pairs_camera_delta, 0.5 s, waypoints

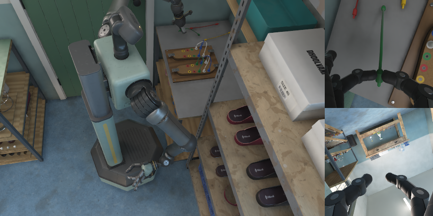R -203 401 1561, -94 30 -16, 31 61 -73, 22, tips 0 -21 145, 23 103 129, 0 19 147, -23 103 129. L 131 -535 1760, 18 31 93, 43 83 -36, 6, tips 0 13 130, 23 -78 145, 0 -10 131, -23 -77 145. Base. Camera 2089, 4 -54 -84

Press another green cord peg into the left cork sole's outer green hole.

R: position x=+0 y=+0 z=+0 rotation rx=+0.1 ry=+0.0 rz=+0.0 thumb thumb_x=+0 thumb_y=+0 thumb_z=+0 index index_x=+0 index_y=+0 index_z=+0 middle middle_x=+0 middle_y=+0 middle_z=+0 ring ring_x=+0 ring_y=+0 ring_z=+0 | L: position x=-47 y=+51 z=+69 rotation rx=-12.3 ry=-21.9 rz=+23.8 grip=-6 thumb thumb_x=+0 thumb_y=-18 thumb_z=-14 index index_x=+0 index_y=+6 index_z=+2 middle middle_x=+0 middle_y=+26 middle_z=-21 ring ring_x=+0 ring_y=+6 ring_z=+3 | base forward=+0 left=+0 turn_left=+0.0
